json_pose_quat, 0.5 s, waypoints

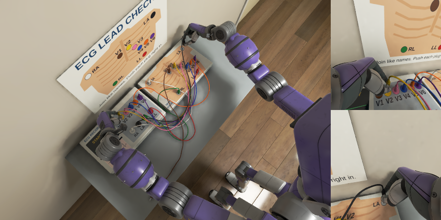R 752 -290 97, 27 50 -82, 89 -46 1, 1, tips 14 35 124, 16 58 125, 7 45 63, -10 43 56. L 733 185 110, 4 -56 -83, -100 -7 0, 1, tips 13 -35 124, 17 -56 126, 7 -45 63, -10 -43 56. Base. Camera 401 243 1054, 20 -21 -96, -75 -66 -1
{"right": {"position": [0.752, -0.290, 0.097], "rotation": [0.151, -0.816, -0.497, -0.256], "gripper": 0.001, "thumb": [0.014, 0.035, 0.124], "index": [0.016, 0.058, 0.125], "middle": [0.007, 0.045, 0.063], "ring": [-0.010, 0.043, 0.056]}, "left": {"position": [0.733, 0.185, 0.110], "rotation": [0.200, 0.699, -0.651, 0.216], "gripper": 0.001, "thumb": [0.013, -0.035, 0.124], "index": [0.017, -0.056, 0.126], "middle": [0.007, -0.045, 0.063], "ring": [-0.010, -0.043, 0.056]}, "base": [0.000, 0.000, 0.000]}

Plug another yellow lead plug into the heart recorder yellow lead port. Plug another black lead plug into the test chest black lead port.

{"right": {"position": [0.754, -0.289, 0.082], "rotation": [0.156, -0.815, -0.495, -0.259], "gripper": 0.000, "thumb": [0.016, 0.042, 0.122], "index": [0.017, 0.051, 0.123], "middle": [0.006, 0.045, 0.064]}, "left": {"position": [0.736, 0.183, 0.098], "rotation": [0.205, 0.698, -0.650, 0.219], "gripper": 0.000, "thumb": [0.016, -0.045, 0.121], "index": [0.018, -0.047, 0.123]}}
